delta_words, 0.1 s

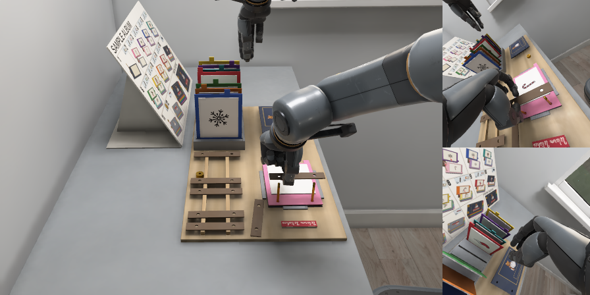R 57 375 1042, 0 99 -12, -1 12 99, 10, tips 17 34 124, 25 59 125, 6 60 124, -13 40 67. L 117 512 713, 1 100 0, 19 0 -98, 6, tips 17 -30 108, 25 -60 109, 6 -45 64, -14 -43 57. Base. Camera 582, -1 53 85, 100 1 0

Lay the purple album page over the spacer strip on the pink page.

R left 33 down 1 away 36 tipaway 8 close 1t500500500i500500500r500500499 L right 0 close 6t502488495i499511494m500500500r500500500 B500500500
